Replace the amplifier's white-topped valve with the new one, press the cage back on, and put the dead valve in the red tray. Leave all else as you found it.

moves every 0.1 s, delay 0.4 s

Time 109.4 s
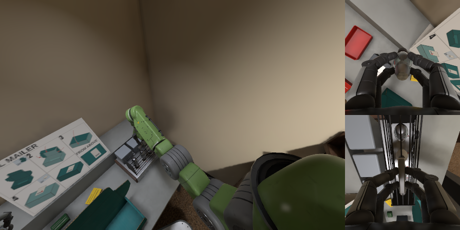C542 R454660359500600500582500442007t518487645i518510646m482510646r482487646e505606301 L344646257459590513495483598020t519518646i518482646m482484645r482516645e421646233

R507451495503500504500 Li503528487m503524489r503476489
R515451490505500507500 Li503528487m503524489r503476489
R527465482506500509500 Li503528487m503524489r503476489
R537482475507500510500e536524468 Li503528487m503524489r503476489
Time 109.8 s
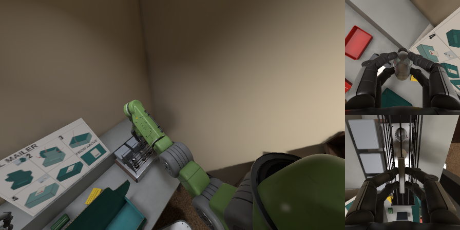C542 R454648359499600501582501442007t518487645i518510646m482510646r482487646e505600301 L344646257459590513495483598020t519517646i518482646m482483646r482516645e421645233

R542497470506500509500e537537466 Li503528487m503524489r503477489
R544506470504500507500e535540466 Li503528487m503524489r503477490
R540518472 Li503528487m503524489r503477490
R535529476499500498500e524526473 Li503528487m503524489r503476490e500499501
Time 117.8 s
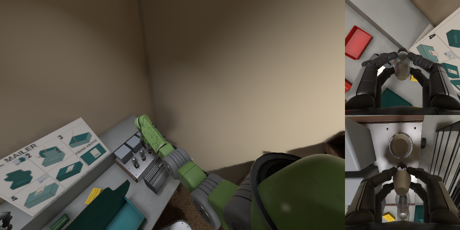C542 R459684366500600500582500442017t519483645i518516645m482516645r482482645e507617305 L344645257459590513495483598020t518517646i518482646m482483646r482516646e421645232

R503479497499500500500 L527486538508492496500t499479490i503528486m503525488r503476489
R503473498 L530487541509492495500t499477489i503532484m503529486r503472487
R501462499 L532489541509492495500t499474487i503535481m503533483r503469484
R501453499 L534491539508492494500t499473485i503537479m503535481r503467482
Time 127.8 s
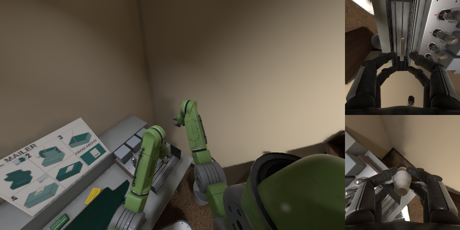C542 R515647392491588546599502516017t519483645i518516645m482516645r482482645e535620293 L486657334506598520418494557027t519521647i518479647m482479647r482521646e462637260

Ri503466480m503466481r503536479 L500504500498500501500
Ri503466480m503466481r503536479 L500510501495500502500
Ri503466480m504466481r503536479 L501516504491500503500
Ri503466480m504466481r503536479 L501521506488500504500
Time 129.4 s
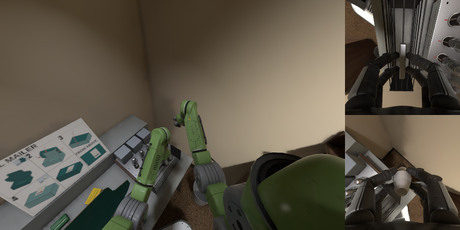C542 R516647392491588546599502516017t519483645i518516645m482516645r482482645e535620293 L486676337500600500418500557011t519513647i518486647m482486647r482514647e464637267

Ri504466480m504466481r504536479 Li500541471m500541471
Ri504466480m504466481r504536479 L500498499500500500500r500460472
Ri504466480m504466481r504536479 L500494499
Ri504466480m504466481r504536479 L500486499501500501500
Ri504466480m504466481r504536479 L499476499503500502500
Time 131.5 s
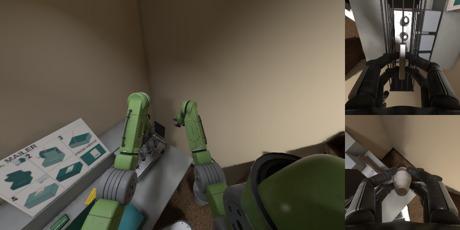C542 R516647392491588546599502516017t519483645i518516645m482516645r482482645e536620292 L457637358493600505418492557007t519511646i518488646m482488646r482511646e455606283

Ri504466480m504466481r504536479 L501523497
Ri504466480m504466481r504536479 L501514497
Ri504466481m504466482r504536479
Ri504466481m504466482r504536479
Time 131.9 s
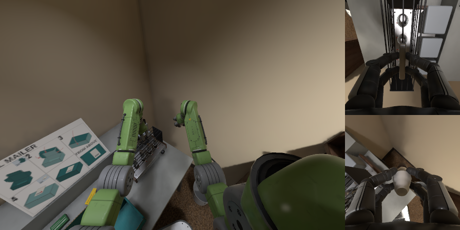C542 R516647392491588546599502516017t519483645i518516645m482516645r482482645e536620292 L453654360500600499418500558007t519511646i518488646m482488646r482511646e452615286

Ri504466480m504466481r504536479
Ri504466480m504466481r504536479
Ri504466480m504466481r504536479
Ri504466480m504466481r504536479
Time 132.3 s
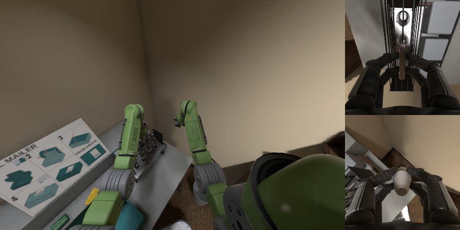C542 R516647392491588546599502516017t519483645i518516645m482516645r482482645e536620292 L453658360500600500418500558007t519511646i518488646m482488646r482511646e451618285

Ri504466481m504466482r504536479 L501498498
Ri504466481m504466482r504536479
Ri504466480m504466481r504536479
Ri504466480m505466481r504536479
Ri504466480m505466481r504536479
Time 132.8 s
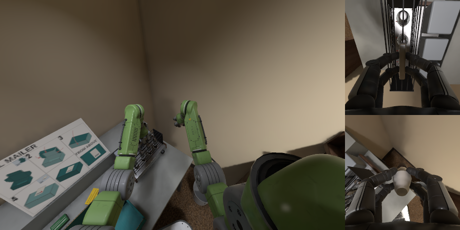C542 R516647392491588546599502516017t519483645i518516645m482516645r482482645e536620292 L453658360500600500418500558007t519511646i518488646m482488646r482511646e452618285

Ri504466481m505466482r504536479
Ri505466481m505466482r504536479 L499499497
Ri505466481m505466482r504536479 L498501497500501499500
Ri505466480m505466481r504536479 L498502497
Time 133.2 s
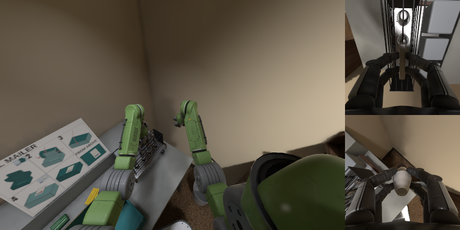C542 R516647392491588546599502516017t519483645i518516645m482516645r482482645e536620292 L453658360500600500418500558007t519511646i518488646m482488646r482511646e452618285

Ri505466480m505466481r504536479 L499502498
Ri505466481m505466482r504536479 L500503498
Ri505466481m505466482r505536479 L500504498501500500500
Ri505466481m505466482r505536479 L500502498
Ri505466480m505466481r505536479
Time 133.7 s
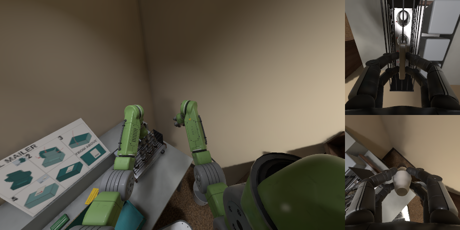C542 R516647392491588546599502516017t519483645i518516645m482516645r482482645e536620292 L453659359501600500419500558007t519511646i518488646m482488646r482511646e451619285

Ri505466480m505466481r505536479
Ri505466481m505466482r505536479
Ri505466481m505466482r505536479 L499499498
Ri505466481m505466482r505536479 L499503498
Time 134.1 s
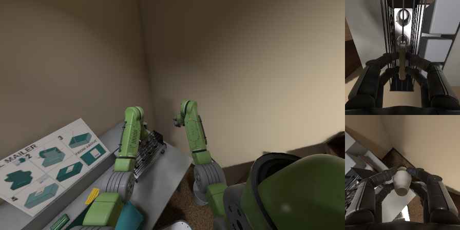C542 R516647392491588546599502516017t519483645i518516645m482516645r482482645e536620292 L453661359501600501419500558007t519511646i518488646m482488646r482511646e451620284

Ri505466481m505466482r505536479 L500509498
Ri505466481m505466482r505536479 L500511499
Ri505466481m505466482r505536479 L500514497
Ri505466481m505466482r505536479 L500514497
Ri505466481m505466482r505536479
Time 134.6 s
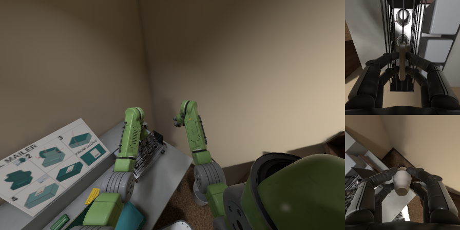C542 R516647392491588546599502516017t519483645i518516645m482516645r482482645e536620292 L453663360500600501419500558007t519511645i518488646m482488646r482511645e451621284

Ri505466481m505466482r505536479 L500508497
Ri505466481m505466482r505536479 L500502497
Ri505466481m505466482r505536479 L500498497
Ri505466481m505466482r505536479 L500494497
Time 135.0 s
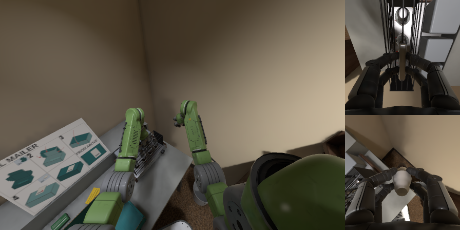C542 R515647393491588546599502516017t519483645i518516645m482516645r482482645e535620294 L453663361500600502419499558007t519511645i518488645m482488645r482511645e451621286

Ri505466481m505466482r505536479 L500493497
Ri505466481m505466482r505536479
Ri505466481m505466482r505536479
Ri505466481m505466482r505536479
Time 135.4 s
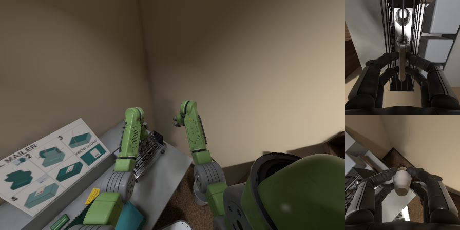C542 R516647392491588546599502516017t519483645i518516645m482516645r482482645e536620292 L453663359500600500419500558007t519511645i518488646m482488646r482511645e451621284

Ri505466481m505466482r505536479 L500495497t500476487i500534479m500534479r500466479
Ri505466481m505466482r505536479 L500496497t500490496i500514494m500514494r500486494
Ri505466481m505466482r505536479 L500497497t500501500i500500501m500500501r500500501
Rt498523489i505466481m505466482r505536479 L500498497i500499500m500499500r500501500
Ri505466481m505466482r505536479 Lt500501499i500499499m500499499r500501499
Ri505466481m505466482r505536479 Lt500501499i500498499m500498499r500501499
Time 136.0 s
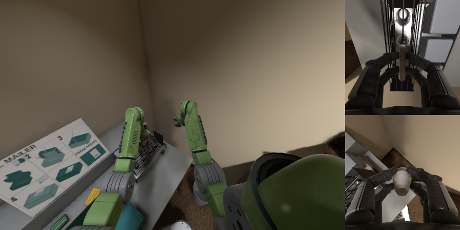C542 R516647391491588546599502516017t519483645i518516645m482516645r482482645e536620291 L453663359500600501419500558007t519511646i518488646m482488646r482512646e451621283

R499499499i505466480m505466481r505536479 L499499498t500504499i500495499m500494499r500504499
R493498496i505466480m505466481r505536479 L499492499t500512500i500489500m500489500r500511499
R485497493500500501500i505466481m505466481r505536479 L499483498t500513501i500488501m500488501r500512500
R474495490500500502500i505466481m505466481r505536479 L495473495502500501500t500508501m500491501r500509501
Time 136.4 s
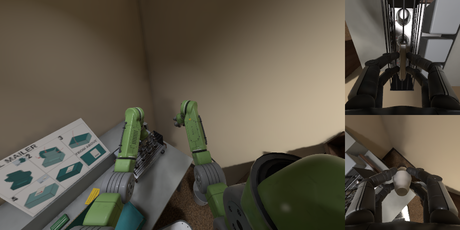C542 R516647392491588546599502516017t519483645i518516645m482516645r482482645e536620292 L453662359500600501419500558013t519515646i518486646m482486646r482515646e451621284

R465494487500499502500i505466481m505466481r505536479 L488467491504500501500i500495501
R459493484501499502500i505466481m505466481r505536479 L476475483508500502500
R455492482502500502500i505466481m505466481r505536479 L463488475513500504500
R454492482502500501500i505466481m505466481r505536479 L457495471515500505500i500499500m500499500
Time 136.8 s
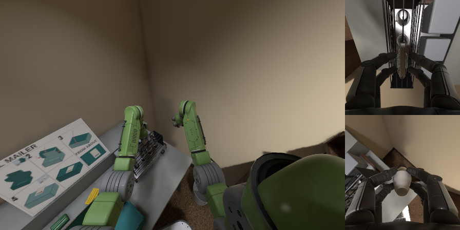C542 R511647390490588546599503516017t519483645i518516645m482516645r482482645e534620291 L453657359500600501419500558035t519527646i518476646m482476646r482525646e451618284

R455493483503500501500i505466481m505466481r505536479 L456496471514500505500
R455493484504500500500i505466481m505466481r505536479 L457497472512499505500
R456493484504500499500t498523488i505466481m505466481r505536479 L457498473510499505500
R459494485505501499500i505466481m505466481r505536479 L458498473508500505500
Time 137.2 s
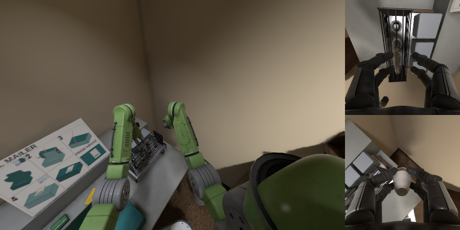C542 R493644384487587547599505516017t519483645i518516645m482516645r482482645e528620289 L441649352496598517419487557039t519527647i518473647m482473646r482527647e446625271

R463495486505501498500i505466480m505466481r505536479 L458497473505500505500
R471495488504500499500i505466480m505466481r505536479 L458497473503499505500
R481496491502500499500i505466480m505466481r505536479 L458496474501498505500
R491498495501500500500i505466481m505466481r505536479 L462496476500499505500
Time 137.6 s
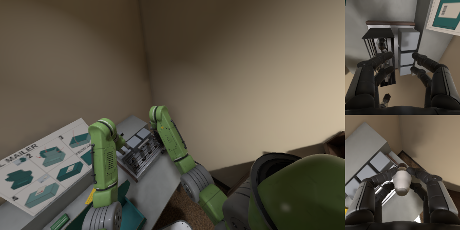C542 R474641378489584552599503516017t519483645i518516645m482516645r482482645e521620287 L422647341490593535420471553039t519527647i518472647m482472646r482527647e442635257

Ri505466481m505466481r505536479 L465497478499499505500
R501499500i505466481m505466481r505536479 L473497483499499504500
Ri505466480m505466481r505536479 L482498488499499503500
Ri505466480m505466481r505536479 L491499493
